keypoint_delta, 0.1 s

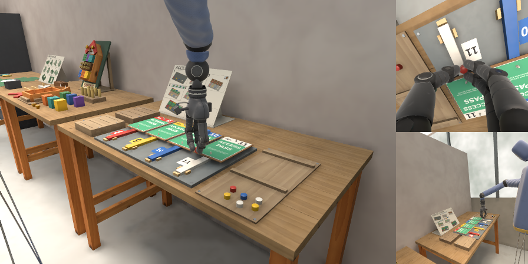R -4 380 880, 0 100 -1, -38 1 92, 6, tips 0 -15 177, 15 12 178, -15 14 178. Base. Camera 444, 0 35 94, 100 1 0

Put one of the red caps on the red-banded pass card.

R477501550498499508500499496t500509497i500496498m500493498
